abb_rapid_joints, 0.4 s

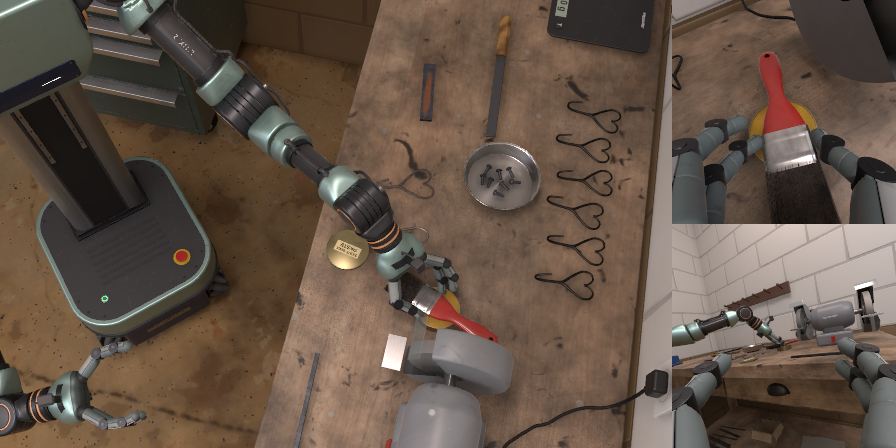R joints 27 4 53 113 -76 -7, 628 -67 69, 33 90 28, 94 -30 -14, 104, tips 0 -61 145, 12 60 146, -12 59 147. L joints 43 20 60 9 -59 87, 766 465 46, 68 22 -70, 17 -98 -14, 53, tips 0 35 147, 12 -44 147, -12 -28 150. Torso joints 690. Camera 1075 105 1386, -36 20 -91, 51 86 -2
T_ROB_R: MoveAbsJ [27.2,4.4,53.0,113.4,-76.4,-6.5], vmax, fine, tool0;
T_ROB_R: g_MoveTo 104.1;
T_ROB_R: Set_thumb [0.0,-61.4,145.3];
T_ROB_R: Set_index [11.5,60.4,146.5];
T_ROB_R: Set_middle [-11.5,59.2,146.9];
T_ROB_L: MoveAbsJ [43.3,20.3,59.9,8.8,-59.4,87.2], vmax, fine, tool0;
T_ROB_L: g_MoveTo 53.3;
T_ROB_L: Set_thumb [0.0,34.5,146.7];
T_ROB_L: Set_index [11.5,-43.7,146.5];
T_ROB_L: Set_middle [-11.5,-28.1,150.2];
Set_torso [689.5];

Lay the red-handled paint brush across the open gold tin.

T_ROB_R: MoveAbsJ [27.3,4.4,53.0,113.4,-76.4,-6.5], vmax, fine, tool0;
T_ROB_R: g_MoveTo 104.4;
T_ROB_R: Set_thumb [0.0,-61.5,144.9];
T_ROB_L: MoveAbsJ [43.5,20.2,59.7,8.7,-59.5,87.1], vmax, fine, tool0;
T_ROB_L: g_MoveTo 58.9;
T_ROB_L: Set_thumb [0.0,38.2,146.6];
T_ROB_L: Set_index [11.5,-46.8,146.5];
T_ROB_L: Set_middle [-11.5,-30.9,150.2];
